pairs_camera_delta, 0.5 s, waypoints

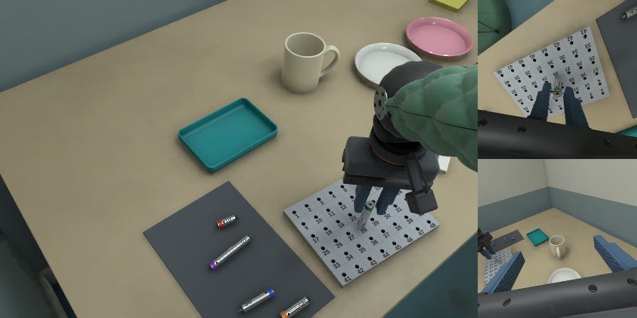R 430 -405 717, -96 24 16, -11 -83 55, 110. L 194 66 655, -1 63 78, -99 -9 6, 22. Camera 627, 1 -63 -78

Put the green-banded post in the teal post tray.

R: position x=-1 y=+0 z=+0 | L: position x=+0 y=+1 z=+1 rotation rx=-0.6 ry=+33.1 rz=+40.9
